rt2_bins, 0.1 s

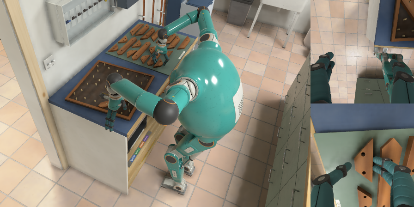R 396 -331 33, 1 0 -100, 100 0 1, 49, tips 0 -34 145, 12 33 146, -12 33 147. L 301 415 224, 0 -1 -100, 0 -100 1, 126, tips 0 75 145, 12 -74 147, -12 -74 147. Base. Camera -177 1136 1209, 26 -65 -71, -90 -43 6

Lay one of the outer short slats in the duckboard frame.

0 128 128 126 128 128 128 156 128 128 128 128 128 128 128 128 128 128 128 128 128 128 128 0 128 128 128 128 128 128 128 128 128 128 128 128
